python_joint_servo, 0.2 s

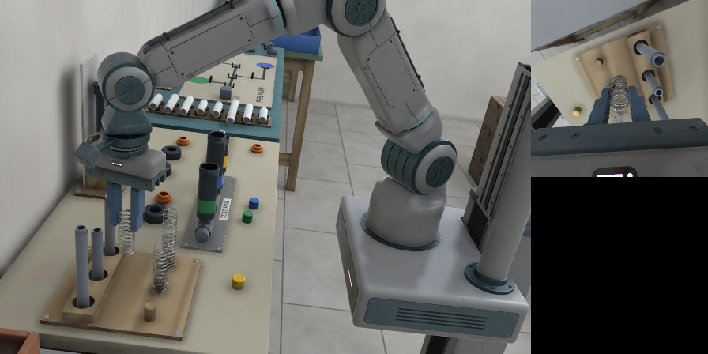R joints -30 34 -7 85 5 63 -51, 569 246 996, -1 0 -100, 96 -28 -1, 25. Torso joints 504. Camera 390 1003 1469, -3 -90 -44, -99 -2 12
arm.servo_j([-0.528, 0.586, -0.119, 1.476, 0.081, 1.095, -0.897])
arm.gripper.move(0.025)
torso.move(0.504)

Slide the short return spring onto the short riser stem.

arm.servo_j([-0.446, 0.620, -0.097, 1.345, 0.065, 1.190, -1.051])
arm.gripper.move(0.019)
